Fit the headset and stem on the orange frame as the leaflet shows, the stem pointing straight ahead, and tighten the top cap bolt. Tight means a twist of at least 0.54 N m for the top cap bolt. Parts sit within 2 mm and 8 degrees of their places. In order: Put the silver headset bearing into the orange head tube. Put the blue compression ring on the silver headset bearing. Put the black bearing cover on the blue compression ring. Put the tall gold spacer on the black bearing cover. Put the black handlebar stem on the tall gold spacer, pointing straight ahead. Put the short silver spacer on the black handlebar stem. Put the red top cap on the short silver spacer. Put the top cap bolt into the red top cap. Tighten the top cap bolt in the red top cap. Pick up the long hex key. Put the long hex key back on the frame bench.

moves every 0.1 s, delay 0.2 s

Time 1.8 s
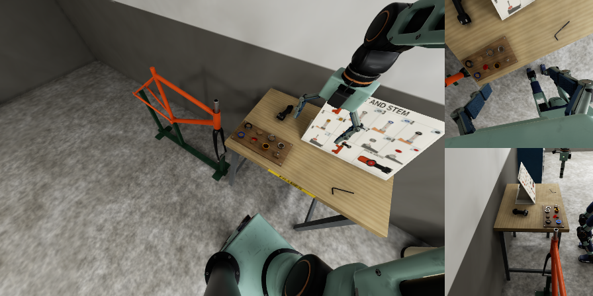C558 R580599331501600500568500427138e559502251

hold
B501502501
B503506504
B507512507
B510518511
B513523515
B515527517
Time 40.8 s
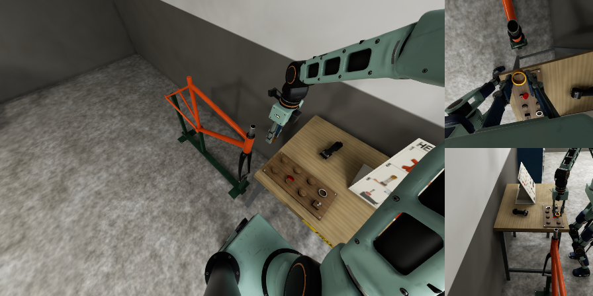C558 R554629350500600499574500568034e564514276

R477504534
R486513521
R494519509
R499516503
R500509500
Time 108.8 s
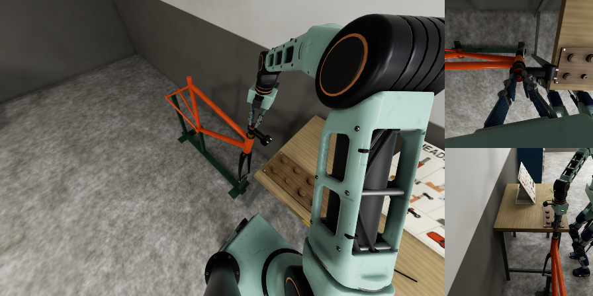C558 R539634371500600500591500458017e545525292

R500500500500439500500
R500500501500440500500
R500500500500441500500
R500500500500440500500
R500500500500440501500
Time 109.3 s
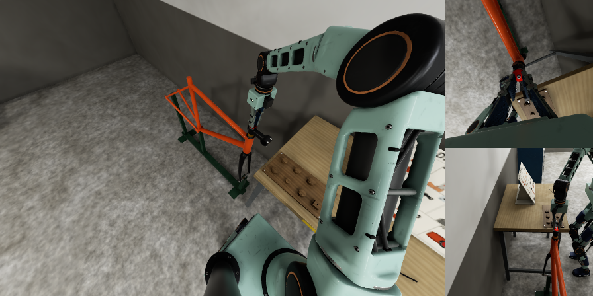C558 R539634371500600500578500563017e553526293

R500500500500440501500
R500501499500440500500
R500501499501440500500
R500500500501440501500
R500500500500440501500
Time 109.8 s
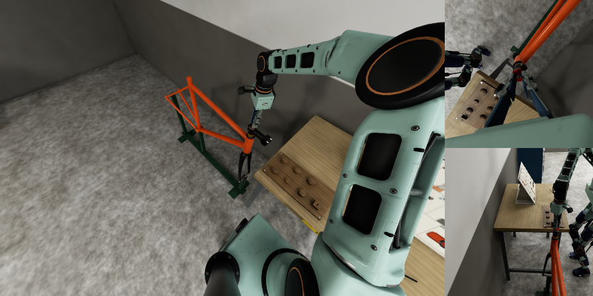C558 R539634371500600500478501598017e562529294

R500500501500440500500
R500500501500444500500
R500500500500452500500
R500500500500467500483
R500500499500485500500
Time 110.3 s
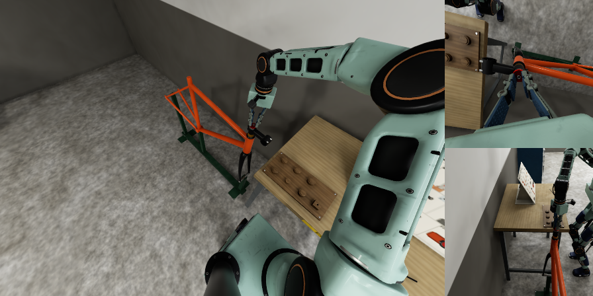C558 R539634371500600500403500525017e570534295

hold
hold
hold
hold
hold
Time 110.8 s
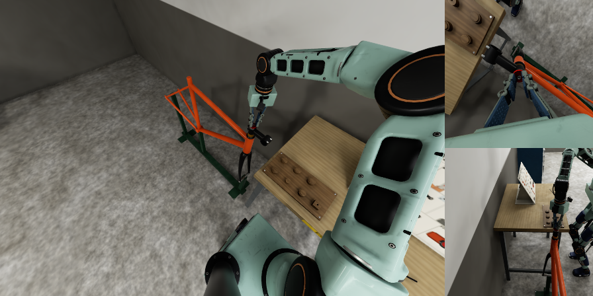C558 R539634371500600500400500495017e572535295

hold
hold
hold
hold
hold
